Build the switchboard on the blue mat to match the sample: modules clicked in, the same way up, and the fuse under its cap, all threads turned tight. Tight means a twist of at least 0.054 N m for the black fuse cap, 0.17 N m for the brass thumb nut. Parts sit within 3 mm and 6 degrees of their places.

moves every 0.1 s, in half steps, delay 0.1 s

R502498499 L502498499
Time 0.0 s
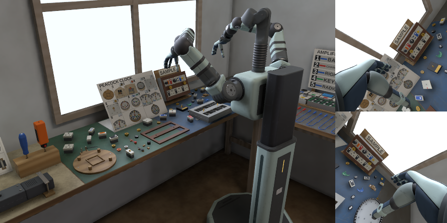C524 R584616738500600499444501583081t513490603i518589604m503590605r489590602e660571696 L508622683500600500556501417080t513510603i518411604m503411605r489410602e520572596

R502500499 L502500499
hold
Re500494507 Le494494502
Re501488509 Le492488503
Re502484511 Le489484502
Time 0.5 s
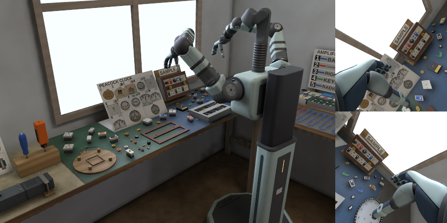C524 R584616738501600499444501583081t513490603i518589604m503590605r489590602e660570697 L508622683500600500556500417080t513510603i518411604m503411605r489410602e519571596

Re504484512 L502502496e489484502
Re503482515 Le488480504
Re503480515 Le487478506
Re503476515 Le487476506
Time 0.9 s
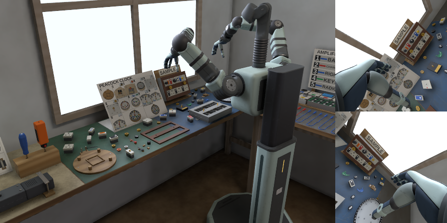C524 R584616738501600499444501583081t513490603i518589604m503590605r489590602e662566699 L508622683500600500556501417080t513510603i518411604m503411605r489410602e517567596

Re503474515 Le486474507
Re501474516 Le486472507
Re500474517 Le487472509
Re499474516 Le487474509
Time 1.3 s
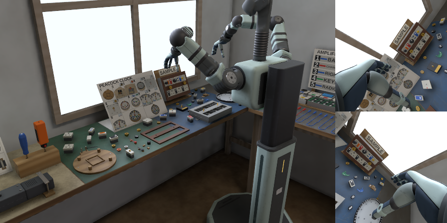C524 R584616738501600499444501583081t513490603i518589604m503590605r489590602e662560702 L508622683500600500556500417080t513510603i518411604m503411605r489410602e514561597

Re499474516 Le488474511
Re497474514 Le488474511
Re497474514 Le488474511
Re496476512 Le491476511
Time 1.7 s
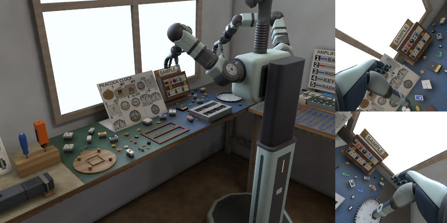C524 R584616738501600499444501583081t513490603i518589604m503590605r489590602e662554705 L508622683499600500556500417080t513510603i518411604m503411605r489410602e512555598

Re496480512 Le491478511
Re495484511 Le492482510
Re497484509 L503496498e494484509
R502498499e496488508 Le494488509
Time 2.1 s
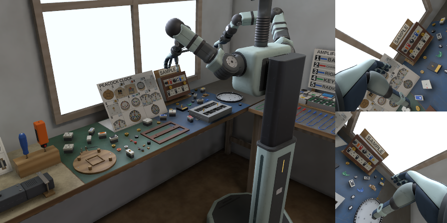C524 R584616738501600499444501583081t513490603i518589604m503590605r489590602e662550707 L508622683500600500556500417080t513510603i518411604m503411605r489410602e510550600

Re497490507
R501496497
hold
hold
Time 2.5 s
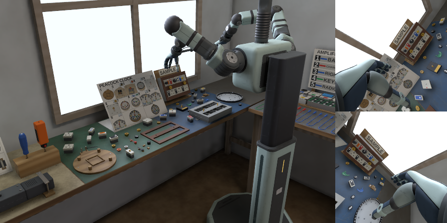C524 R584616738501600499444501583081t513490603i518589604m503590605r489590602e662549708 L508622683500600500556500417080t513510603i518411604m503411605r489410602e509549600

hold
R503498498
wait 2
R502498499
Li501500500r500511501
Li502500500m501500500r500539494
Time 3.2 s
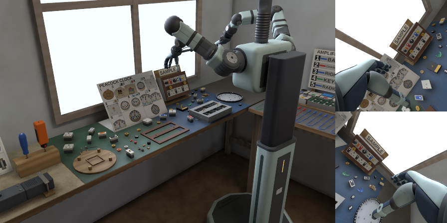C524 R584616738501600499444501583081t513490603i518589604m503590605r489590602e662549708 L508622683499600500556501417080t513510603i518411604m503411605r489417603e510549600

Lm502500500r501551474
Lr502540458
Lr502518462
Lr501504479
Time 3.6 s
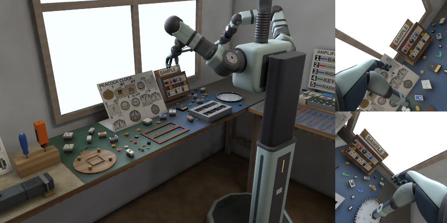C524 R584616738501600499444501583081t513490603i518589604m503590605r489590602e662549708 L508622683499600500556501417080t513510603i520411604m505411605r491466564e510549600

hold
Lr500500497
hold
Ri501500500r500489501
Rm501500500r500467495
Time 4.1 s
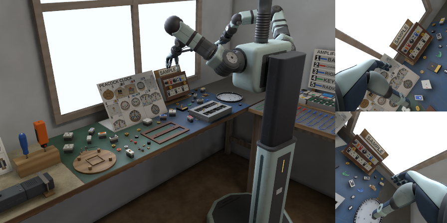C524 R584616738501600499444501583081t513490603i518589604m503590605r489587603e662549708 L508622683499600500556501417080t513511603i520411604m505411605r492466556e510549600

Ri502500500m502500500r501449473
Rr502457459
Rr502479461
hold
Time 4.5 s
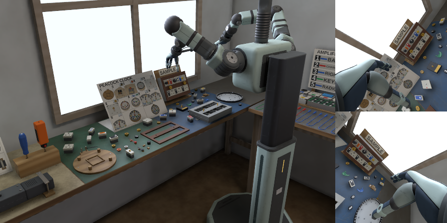C524 R584616738501600499444501583081t513490603i520589604m505590605r491534564e662549708 L508622683499600500556501417080t513511603i520411604m505411605r492466556e510549600

Rr500501492
Rr500500497
B501503502
Rr500500499 B504509506
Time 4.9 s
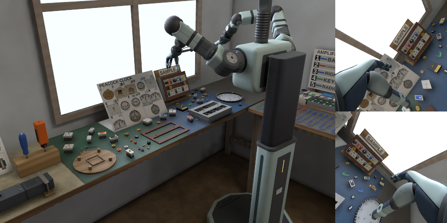C524 R584616738501600499444501583081t513489603i520589604m505590605r492534556e661549708 L508622683499600500556501417080t513511603i520411604m505411605r492466556e509549600

B507516512
B510524518
B513533524
B516540529
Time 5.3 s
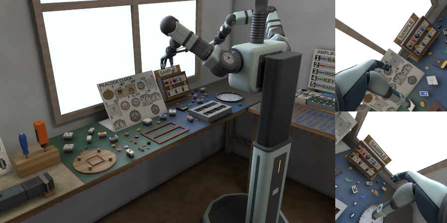C524 R568616734500600499440501580081t513489603i520589604m505590605r492534555e645549707 L494622675499600500560501420080t513511603i520411604m505411605r492466556e499549592

B518546533
B520552537
B522557541
L499498496 B523561544
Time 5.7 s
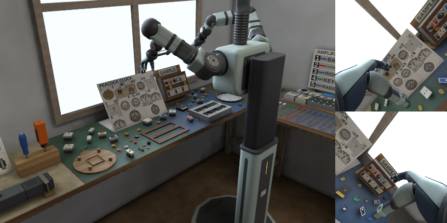C524 R531616721501600499432501573081t513489603i520589604m505590605r492534555e612549703 L464622655499600500569501427080t513511603i520411604m505411605r492466556e479549573

B524564547
B525566548
B526567548
B526567548
